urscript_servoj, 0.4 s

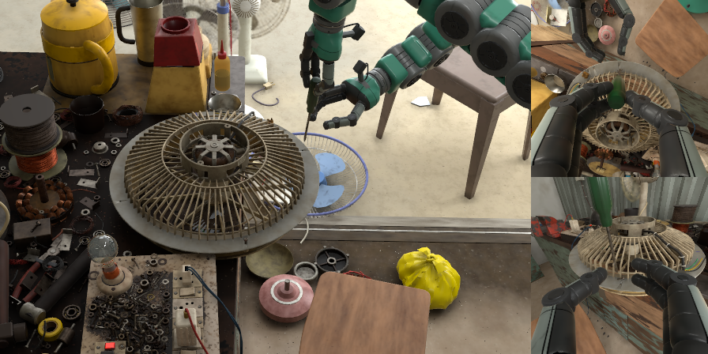R joints 6 19 13 24 83 22 -64, 758 -100 127, 52 83 -18, 85 -53 0, 30, tips 0 -24 146, 12 23 147, -12 23 147. L joints -29 20 5 3 -5 33 -31, 765 -47 248, 11 -4 -99, -66 75 -10, 11, tips 0 14 145, 12 -15 146, -12 -13 146. Camera 435 1195 1163, 24 -70 -67, -94 -35 3
servoj([0.1041, 0.3229, 0.2349, 0.4251, 1.4410, 0.3824, -1.1229]) # right
rq_move(194) # right
set_thumb([0.000, -0.024, 0.146]) # right
set_index([0.012, 0.023, 0.147]) # right
set_middle([-0.012, 0.023, 0.147]) # right
servoj([-0.5008, 0.3472, 0.0935, 0.0588, -0.0934, 0.5810, -0.5371]) # left
rq_move(233) # left
set_thumb([0.000, 0.014, 0.145]) # left
set_index([0.012, -0.015, 0.146]) # left
set_middle([-0.012, -0.013, 0.146]) # left

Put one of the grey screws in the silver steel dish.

servoj([0.1045, 0.3232, 0.2343, 0.4247, 1.4406, 0.3828, -1.1209]) # right
rq_move(164) # right
set_thumb([0.000, -0.036, 0.149]) # right
set_index([0.012, 0.034, 0.150]) # right
set_middle([-0.012, 0.034, 0.150]) # right
servoj([-0.5014, 0.3431, 0.0949, 0.0649, -0.0931, 0.5740, -0.5369]) # left
rq_move(255) # left
set_thumb([0.000, -0.012, 0.130]) # left
set_index([0.012, 0.007, 0.136]) # left
set_middle([-0.012, 0.006, 0.137]) # left
